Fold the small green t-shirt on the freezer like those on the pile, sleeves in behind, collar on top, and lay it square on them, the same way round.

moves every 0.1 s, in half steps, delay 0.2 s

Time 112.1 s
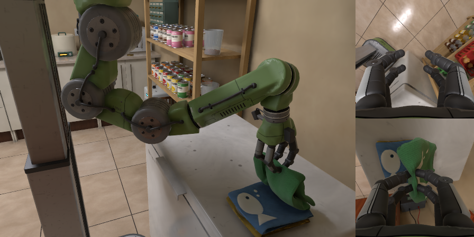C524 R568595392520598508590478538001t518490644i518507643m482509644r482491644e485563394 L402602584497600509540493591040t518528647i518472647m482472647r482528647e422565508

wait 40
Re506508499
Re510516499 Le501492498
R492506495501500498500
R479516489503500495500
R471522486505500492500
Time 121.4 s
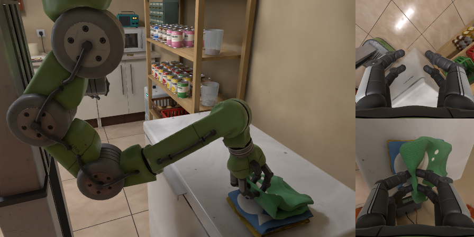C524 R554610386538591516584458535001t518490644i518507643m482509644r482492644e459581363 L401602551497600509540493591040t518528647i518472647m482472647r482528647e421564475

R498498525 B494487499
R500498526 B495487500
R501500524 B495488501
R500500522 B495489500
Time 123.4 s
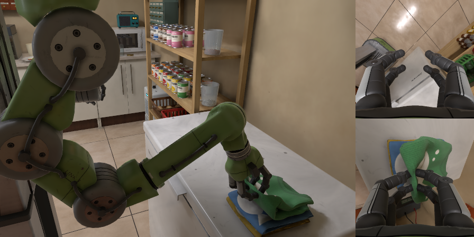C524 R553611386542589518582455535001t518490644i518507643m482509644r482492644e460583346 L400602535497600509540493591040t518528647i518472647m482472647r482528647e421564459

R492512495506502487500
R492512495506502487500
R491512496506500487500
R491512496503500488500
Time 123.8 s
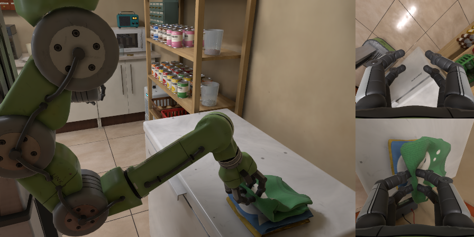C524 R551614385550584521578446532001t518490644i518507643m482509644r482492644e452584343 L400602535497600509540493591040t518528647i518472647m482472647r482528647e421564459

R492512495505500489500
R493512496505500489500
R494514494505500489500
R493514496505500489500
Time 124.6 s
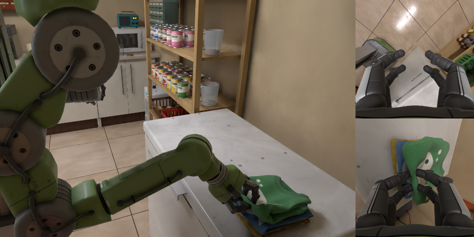C524 R548619384563573526568432528001t518490644i518507644m482509644r482492644e439585337 L400602535497600509540493591040t518528647i518472647m482472647r482528647e421564459

R499504497
hold
hold
hold
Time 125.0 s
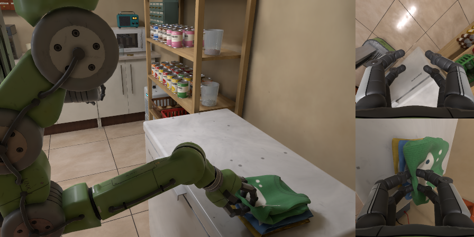C524 R548620383566569528564428527001t518490644i518507644m482509644r482492644e436584336 L400602535497600509540493591040t518528647i518472647m482472647r482528647e421564459

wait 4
Rt501519490i500474484m500471483r500526484
Rt501509497i500486494m500484493r500514494
R501498498t500495501i500505501m500503500r500496501
R503496499t500491503i500511503m500509502r500489503
R504496500t500489502i500514503m500511502r500487503
R504496500t500490502i500513502m500513502r500486502
R504494500t500495501i500507501m500507501r500493501
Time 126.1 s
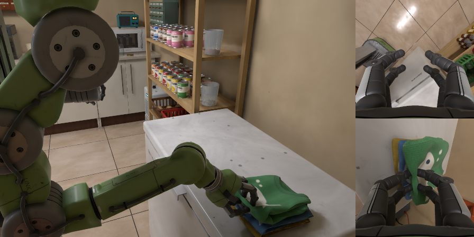C524 R548620384566570528564428527008t518486645i518511645m482512645r482488645e436584336 L400602535497600509540493591040t518528647i518472647m482472647r482528647e421564459

R504494500t500493500i500506500m500506500r500495500
R503496499t500494500
R498496499t500494500i500504500m500504500r500497500
R493498496t500494500i500504500m500503500r500497500
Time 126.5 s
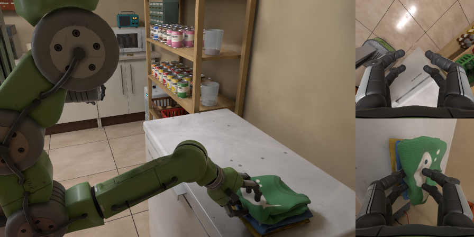C524 R549619384566570528564428527029t518477647i518523647m482523647r482476647e437585336 L400602535497600509540493591040t518528647i518472647m482472647r482528647e421564459

R488498492t500498500m500503500r500497500
R482498491
R478498490t500501500
R474498488
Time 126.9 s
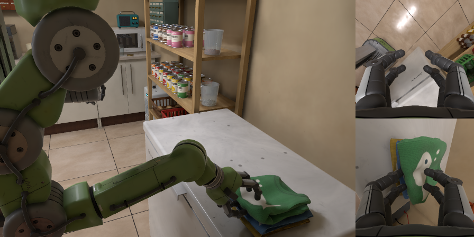C524 R548619383566570528564428527041t518471647i518527647m482527647r482473647e436584336 L400602535497600509540493591040t518528647i518472647m482472647r482528647e421564459

R473498487
R471498486
R471492486
R477486488500500504500e483496494
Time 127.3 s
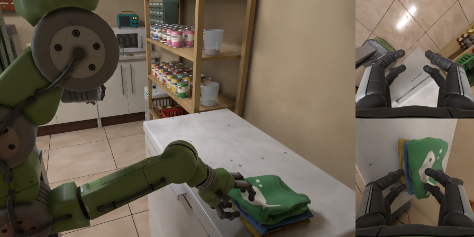C524 R542618381566570528564428527041t518472647i518528647m482528647r482472647e430582333 L400602535497600509540493591040t518528647i518472647m482472647r482528647e421564459

R487480491495500511500e507504504
R495474497493500515500e526508512
R500472500494500517500
R501476498493500519500
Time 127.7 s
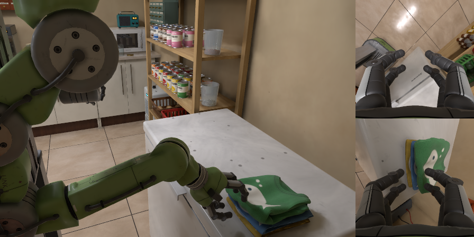C524 R537616379564572526567431528041t518472647i518528647m482528647r482472647e427581332 L400602535498600509540493591040t518528647i518472647m482472647r482528647e421564459

R501474498493500519500
R503472499494500517500
R503474499494500517500
R504476500493500519500
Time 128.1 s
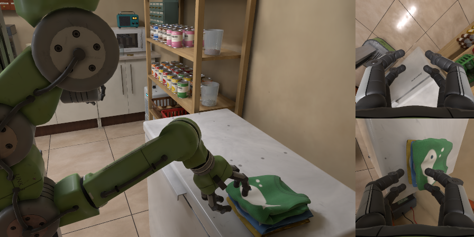C524 R537610379554581522575442531041t518472647i518528647m482528647r482472647e435582336 L400602535497600509540493591040t518528647i518472647m482472647r482528647e421564459

R511476502491500521500
R514476504491500521500
R514476504493500519500
R516476505493500519500
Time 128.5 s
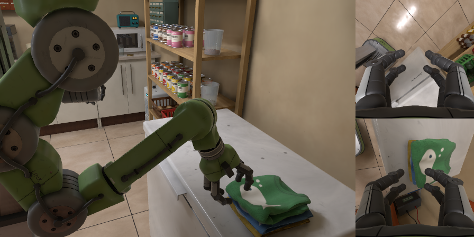C524 R537605379544588518581452534041t518472647i518528647m482528647r482472647e447581341 L400602535498600509540493591040t518528647i518472647m482472647r482528647e421564459

R517476506493502519500
R521476509493500519500
R523476508493500519500
R518482505495500516500
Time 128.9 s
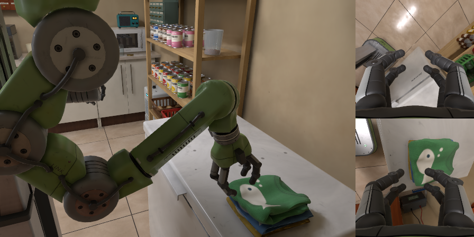C524 R541600380529595512588469536041t518472647i518528647m482528647r482472647e460577346 L400602535497600509540493591040t518528647i518472647m482472647r482528647e421564459

hold
R501498498
hold
hold
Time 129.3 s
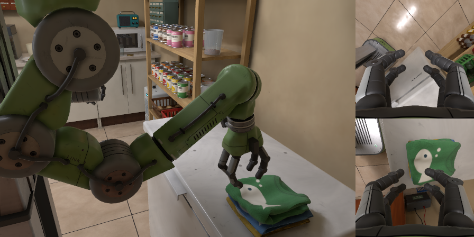C524 R544596382519598508590479538041t518472647i518528647m482528647r482472647e469570350 L400602535497600509540493591040t518528647i518472647m482472647r482528647e421564459

hold
R504500500497486501500t500498500i500503500m500502500r500497500
R508502503494470501500t500492500i500508500m500508500r500492500
R511502502494464501500t500487500i500513500m500513500r500486500e511484505
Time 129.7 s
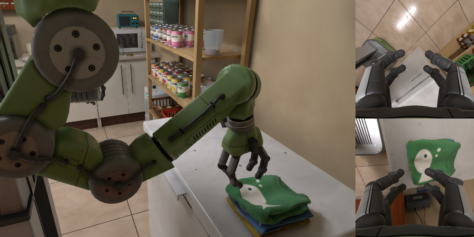C524 R544596382519598508590479538041t518472647i518528647m482528647r482472647e469570350 L400602535497600509540493591040t518528647i518472647m482472647r482528647e421564459

R511502502496466502500t500483500i500517500m500517500r500483500
R511502502496466502500t500482500i500519500m500519500r500481500
R509504501496464502500
R509506501497464501500
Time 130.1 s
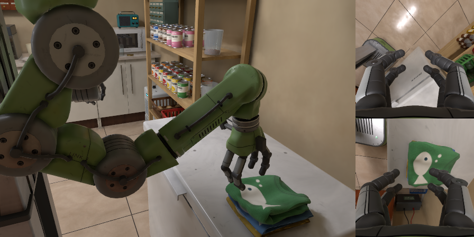C524 R546597383515598509579482559064t518459647i518540647m482539647r482460647e472567351 L400602535497600509540493591040t518528647i518472647m482472647r482528647e421563459

R509506501496466500500
R509506501494466501500
R509508501494464501500
R508508503496464502500
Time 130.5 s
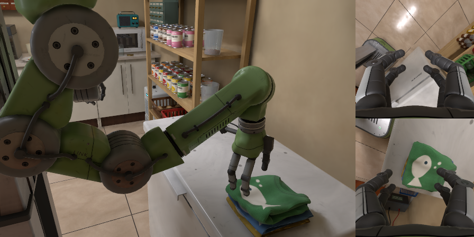C524 R548598384512599510563485576090t518447647i518553647m482552647r482447647e474566352 L400602535497600509540493591040t518528647i518472647m482472647r482528647e421563459

R508508503496466502500
R508508503496466502500
R506508502496466500500
R507508500496466500500
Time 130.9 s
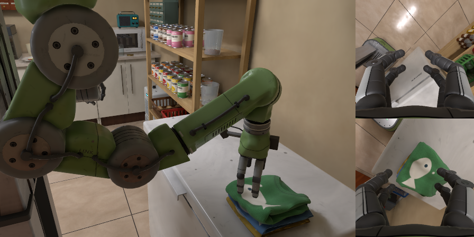C524 R550600384508599508538490592090t518447647i518553647m482553647r482447647e478564353 L400602535497600509540493591040t518528647i518472647m482472647r482528647e421563459

R507510500496466502500
R506510502496466502500
R506512502494466501500e513504506
R508514503494468501500e513508506
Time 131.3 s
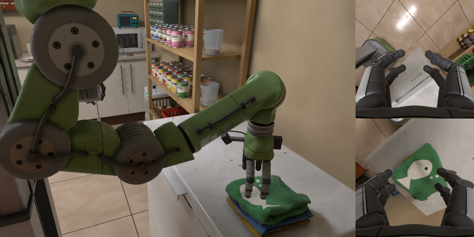C524 R552602385505600507516493598090t518447647i518553647m482553647r482447647e480562354 L400602535497600509540493591040t518528647i518472647m482472647r482528647e421563459

R506516502496468502500e511504505
R507516500497468501500e511500505
R507518500497468501500
R504518500494466501500
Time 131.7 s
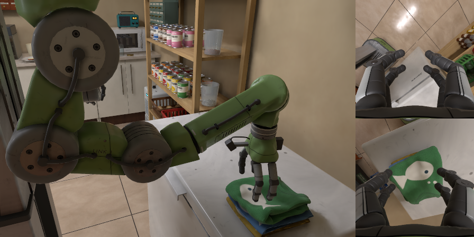C524 R553605386502600503488497599090t518447647i518553647m482553647r482447647e483563356 L400602535497600509540493591040t518528647i518472647m482472647r482528647e421564459

R500518500494468501500
R500518500497482501500
R501520498
R499522497
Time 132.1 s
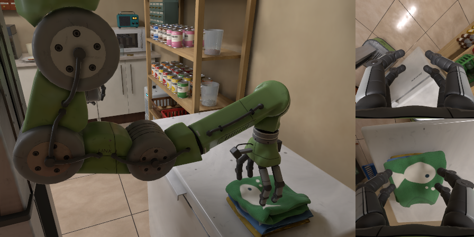C524 R555609386500600500466500594090t518447647i518553647m482553647r482447647e485562357 L400602535497600509540493591040t518528647i518472647m482472647r482528647e421564459

R499524497
R499524497
R498522499
R498520499
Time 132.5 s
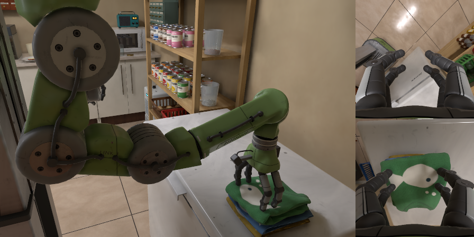C524 R555615386500600500462500592090t518447647i518553647m482553647r482447647e485565357 L400602535497600509540493591040t518528647i518472647m482472647r482528647e421564459

R499518497
R499516497
R498512499
R497512498
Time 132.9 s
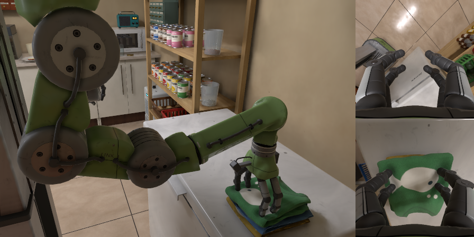C524 R555619386500600500462500592090t518447647i518553647m482553647r482447647e485567357 L400602535497600509540493591040t518528647i518472647m482472647r482528647e421564459

R498512496
hold
Rr500501500
Rt501500500
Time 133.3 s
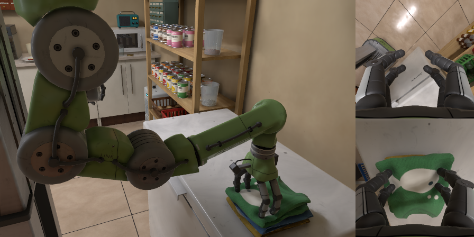C524 R555620387501600500462500592090t518447647i518553647m482553647r482447647e485568357 L400602535498600509540493591040t518528647i518472647m482472647r482528647e421564459

hold
R497502498i500499500m500499500
R497494498
R499484497r500500499
R499472497
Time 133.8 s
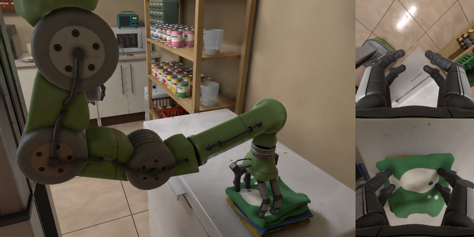C524 R555620387500600500462500592090t519447647i518553647m482553647r482447647e485568357 L400602535497600509540493591040t518528647i518472647m482472647r482528647e421564459

R498464499t499500500
R498464499r500500501
R503468499r500500501
R507474500
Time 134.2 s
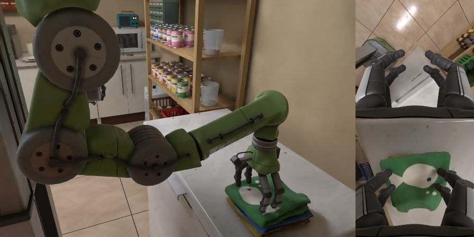C524 R555614387500600500462500592090t519447647i518553647m482553647r482447646e485565357 L400602535497600509540493591040t518528647i518472647m482472647r482528647e421564459

R511476502
R514476504
R517476506
R517478506
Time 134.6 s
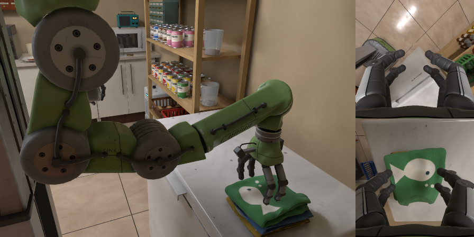C524 R557608387500600500462500592090t518447647i518553647m482553647r482447647e487562358 L400602535497600509540493591040t518528647i518472647m482472647r482528647e421564459

R511486502
hold
hold
hold
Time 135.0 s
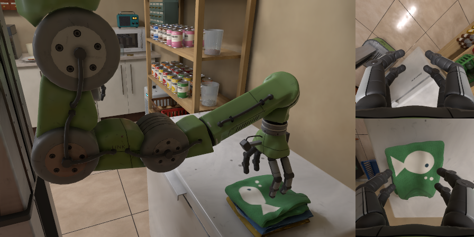C524 R560605389500600500462500592090t518447647i518553647m482553647r482447647e491559359 L400602535497600509540493591040t518528647i518472647m482472647r482528647e421564459

hold
R514504504t500501500i500498500m500499500r500501500
R530510512t500507500i500491500m500491500r500509500
R535510516t500502500i500498500m500498500r500502500
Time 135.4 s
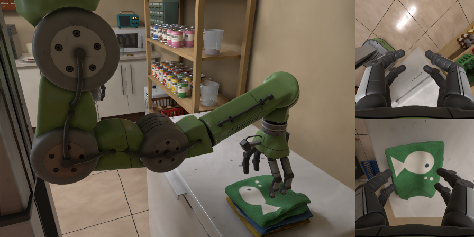C524 R560605389500600500462500592090t518447647i518553647m482553647r482447647e491559359 L400602535497600509540493591040t518528647i518472647m482472647r482528647e421564459

R531512515501498498500t500505500i500493500m500493500r500506500
R526512512t500499500i500502500m500502500r500498500
R522512507i500502500
R516512505
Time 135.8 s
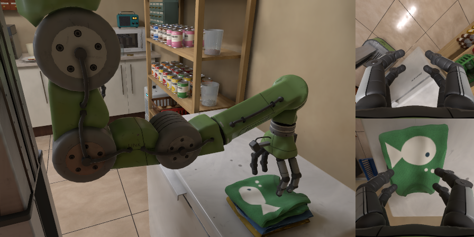C524 R567607392500600500461500592081t518451647i518548647m482548647r482452647e497559362 L401602535497600509540493591040t518528647i518472647m482472647r482528647e421564459

R511514505
R508516503
R504518500
R501522498
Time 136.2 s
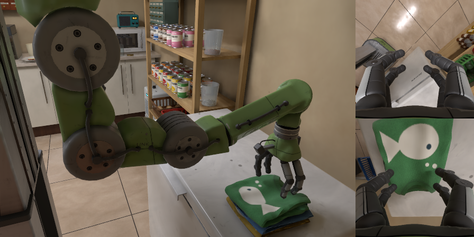C524 R571611394500600500461500592083t518450647i518549647m482549647r482450647e501560364 L400602535497600509540493591040t518528647i518472647m482472647r482528647e421564459

R501524498
R501522498
R499522497
R499520497
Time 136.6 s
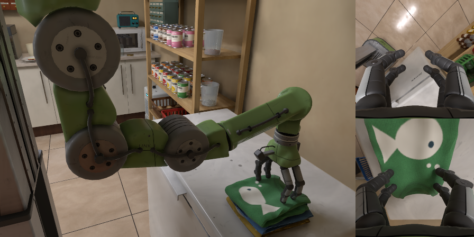C524 R572616394500600500461500592083t518450647i518549647m482549647r482450647e501562364 L400602535497600509540493591040t518528647i518472647m482472647r482528647e421564459

R499516497
R501514498
R499514497
R498510499
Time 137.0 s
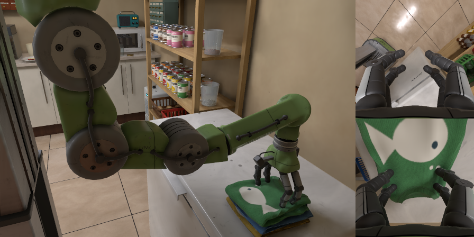C524 R572620394500600500461500592084t518450647i518550647m482549647r482450647e501564364 L400602535497600509540493591040t518528647i518472647m482472647r482528647e421564459

R498512499m500501500
Ri500501500
hold
hold
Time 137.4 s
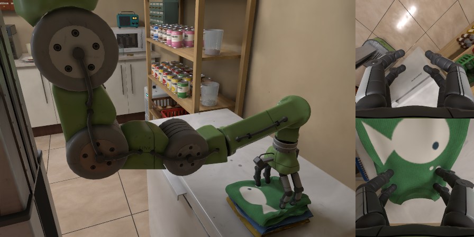C524 R572621395501600501461500592084t518450647i518549646m482549647r482450647e502565364 L400602535498600509540493591040t518528647i518472647m482472647r482528647e421564459

Rr500499500
R498506496t501500500m500502500
R498498496i500501501
R497488498
R497476498
R497464498500500500500e502476501 Le500502500
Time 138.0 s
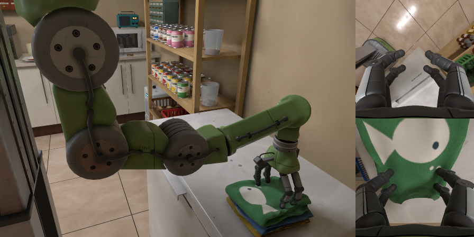C524 R572620394500600500461500592084t519450647i518550647m482550647r482450647e502565364 L400602535497600509540493591040t518528647i518472647m482472647r482528647e421564459

R497460498t499500500m500499500
R497474498i500499500m500499500
Rr500501500
R499498497
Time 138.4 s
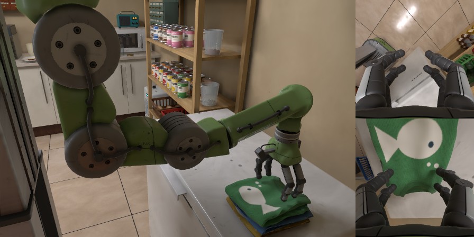C524 R572613394500600500461500592085t519450647i518551647m482551647r482450647e501561364 L400602535497600509540493591040t518528647i518472647m482472647r482528647e421564459

hold
hold
hold
hold
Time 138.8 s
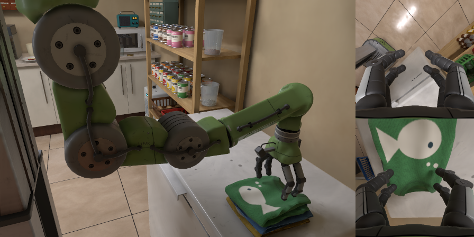C524 R572613394500600500461500592084t518450647i518550647m482550647r482450647e501560364 L400602535497600509540493591040t518528647i518472647m482472647r482528647e421564459

R498498496
hold
R499498497
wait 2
R497486498t500494500i500506500m500506500r500494500
R495470497t500488500i500511500m500511500r500488500
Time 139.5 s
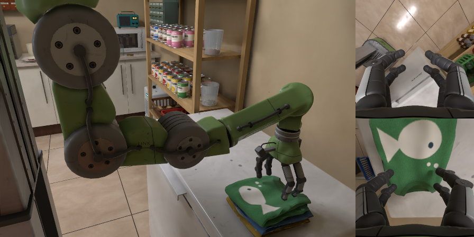C524 R572612394500600500461500592084t518450647i518550647m482550647r482450647e501560364 L400602535497600509540493591040t518528647i518472647m482472647r482528647e421564459

R491466496t500488500i500512500m500512500r500487500
R490468494
R490470494
R490472494r500499500
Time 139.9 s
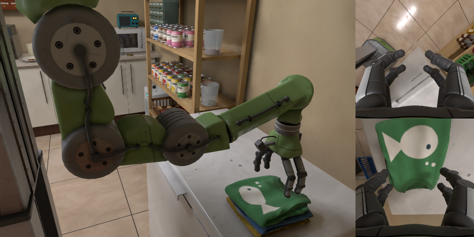C524 R571607394501600500461500592106t518439647i518561647m482561647r482439647e501558364 L400602535497600509540493591040t518528647i518472647m482472647r482528647e421564459

R487474494
R487476491t500499500i500502500m500501500r500499500
R485476490t500493500i500507500m500507500r500493500
R484478492t500492501i500511500m500511500r500489500
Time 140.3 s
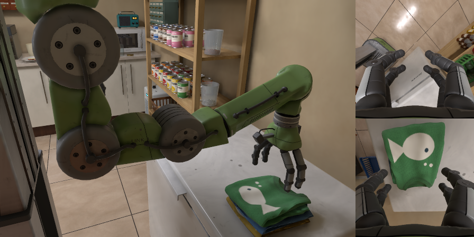C524 R568601393500600500461500592109t518437647i518563647m482563647r482437647e499556363 L400602535497600509540493591040t518528647i518472647m482472647r482528647e421564459

R482480491
R480480490t500495500
R479482489i500501500
R475484487
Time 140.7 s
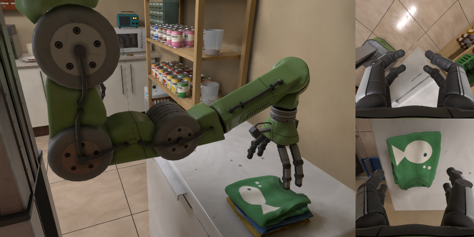C524 R565596391501600500461500592126t518429647i518574647m482573647r482426647e497554362 L400602535497600509540493591040t518528647i518472647m482472647r482528647e421564459

R474484485e484500495
R472484484e484506495
R471486486e481504493
R473488487e481500493
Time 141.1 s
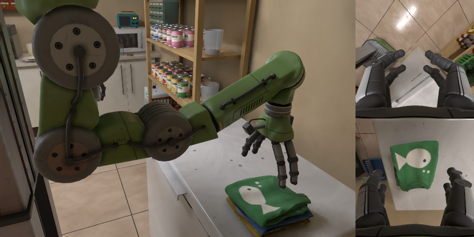C524 R560593389501600500461500592126t518426647i518574647m482574647r482426647e492553360 L400602535497600509540493591040t518528647i518472647m482472647r482528647e421564459

R482494491e489500495
Re498500499
hold
hold
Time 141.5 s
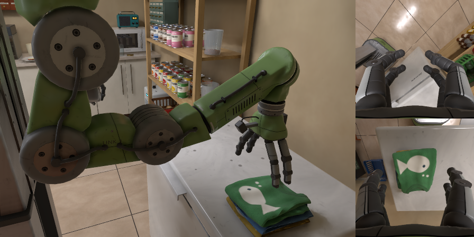C524 R555591387500600500461500592126t518426647i518574647m482574647r482426647e488554358 L400602535497600509540493591040t518528647i518472647m482472647r482528647e421564459

hold
R494498494 Lt500502500i500498500m500497500r500503500
R489498491 Lt500508500i500492500m500491500r500508500
R488500490e487510494 Lt500513500i500487500m500486500r500513500
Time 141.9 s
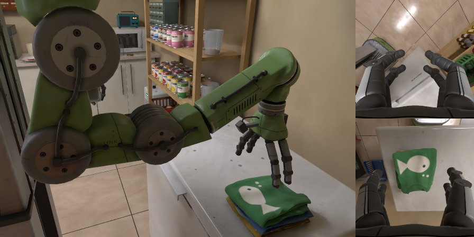C524 R556591387500600500461500592126t518426647i518574647m482574647r482426647e489554358 L400602535497600509540493591040t518528647i518472647m482472647r482528647e421564459

R486500489501500498500e489514495 Lt500517500i500483500m500483500r500517500e500500500
R486500489 Lt500518500i500481500m500482500r500519500
R486498489501500498500 Lt500518500i500481500m500481500r500519500
R485498486 Lt500518500i500481500m500481500r500519500
